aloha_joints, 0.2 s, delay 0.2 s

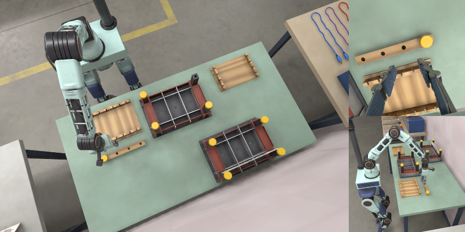R joints -1 38 -16 101 15 44 -22, 524 -96 932, -1 1 -100, -2 -100 -1, 54. Torso joints 409. Base. Camera 723 160 2031, -20 10 -98, 38 92 2
[-0.018, 0.672, -0.282, 1.755, 0.264, 0.761, -0.383, 0.39, 0.409, 0.000, 0.000, 0.000]

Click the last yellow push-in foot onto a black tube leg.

[0.118, 0.810, -0.257, 1.610, 0.279, 0.757, -0.485, 0.39, 0.409, 0.000, 0.000, 0.000]
